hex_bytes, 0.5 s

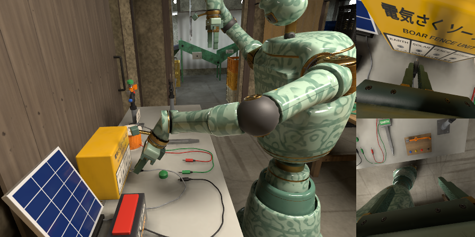R 165 67 1105, 0 100 0, -9 0 100, 110. L -158 436 638, -58 82 0, 0 -1 100, 13. Base. Camera 499, -1 37 93, 100 4 0

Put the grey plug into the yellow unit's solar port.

8008008008008008000008207FE81F800800800FFF800800800
